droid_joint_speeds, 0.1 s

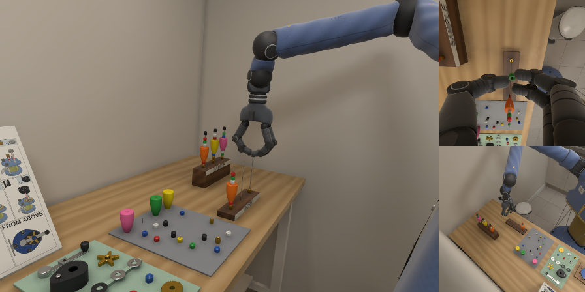R joints 124 31 -122 105 -70 24 -48, 756 -168 156, -1 0 -100, -88 -48 1, 5, tips 0 -15 158, 15 13 160, -15 11 159. Torso joints 627. Base. Camera 43 453 393, 81 -55 -22, -54 -84 7

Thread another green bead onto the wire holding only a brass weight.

[-0.08, 0.01, -0.01, 0.02, 0.04, -0.08, 0.03, 0.97, 0.000, 0.000, 0.000, 0.000, 0.000, 0.000, 0.000, 0.000, 0.000, 0.000, 0.000, 0.000, 0.00]
